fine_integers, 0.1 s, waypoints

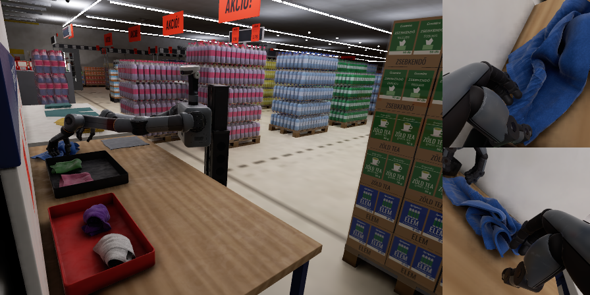R 726 -228 59, 34 16 -93, 83 41 37, 32, tips 17 23 124, 26 71 125, 6 71 125, -15 71 121. L 800 39 50, 0 0 -100, -92 39 0, 43, tips 17 -17 124, 26 -77 125, 6 -77 125, -15 -77 121. Base. Camera 410 1609 537, -32 -90 -29, -95 32 4
72616,-22826,5851,15378,24583,4716,3181,1695,2277,12365,2572,7104,12451,560,7112,12451,-1472,7085,12112,80045,3861,5012,-17339,26132,13,4293,1681,-1728,12375,2626,-7681,12471,560,-7660,12454,-1528,-7712,12137,0,0,0

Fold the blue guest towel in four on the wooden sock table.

72562,-22491,5351,15621,24120,4952,2872,1706,2725,12330,2573,6910,12452,560,7080,12420,-1475,7027,12113,80120,3820,4592,-17312,26109,-32,4254,1673,-1754,12374,2634,-7662,12470,560,-7650,12457,-1543,-7774,12132,-4,0,1
